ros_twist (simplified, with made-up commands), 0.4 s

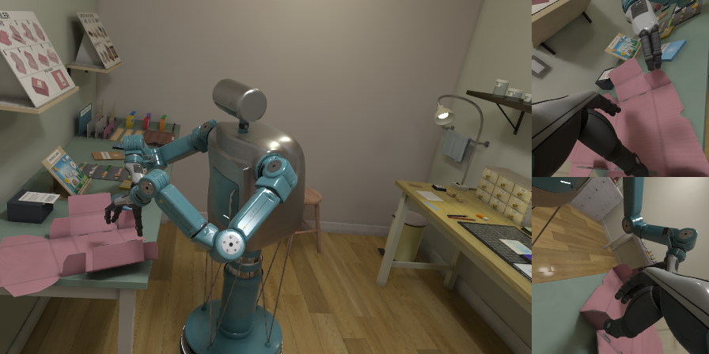R 457 -115 904, 25 10 -96, 0 99 10, 41, tips 15 18 124, 21 73 125, 4 75 125. L 539 66 913, 1 -5 -100, -50 87 -5, 96, tips 15 12 123, 21 -102 125, 4 -106 125. Base. Camera 912 1225 1570, -57 -74 -34, -81 56 16

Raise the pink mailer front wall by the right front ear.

right_twist: {linear: {x: -0.022, y: -0.005, z: -0.024}, angular: {x: -0.05, y: -0.45, z: -0.05}}
right_gripper: {position: 0.031}
right_thumb: {thumb_x: 0.000, thumb_y: 0.003, thumb_z: 0.000}
right_index: {index_x: 0.000, index_y: 0.000, index_z: 0.000}
right_middle: {middle_x: 0.000, middle_y: -0.005, middle_z: 0.000}
left_twist: {linear: {x: 0.082, y: -0.064, z: -0.072}, angular: {x: 0.08, y: 0.04, z: 0.58}}
left_gripper: {position: 0.096}
left_thumb: {thumb_x: 0.000, thumb_y: 0.000, thumb_z: 0.000}
left_index: {index_x: 0.000, index_y: 0.000, index_z: 0.000}
left_middle: {middle_x: 0.000, middle_y: 0.000, middle_z: 0.000}
cmd_vel: {linear: {x: 0.000, y: 0.000}, angular: {z: 0.000}}
